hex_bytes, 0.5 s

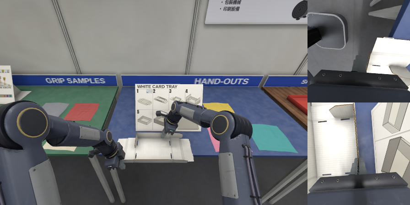R 55 676 567, -35 94 0, 0 0 100, 2. L -153 678 370, 27 96 0, 0 0 100, 0. Base. Camera 1511, 0 61 80, 100 0 0

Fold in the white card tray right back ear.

800800800800800800FFF80189D80B7E581B7EBFF9800800800
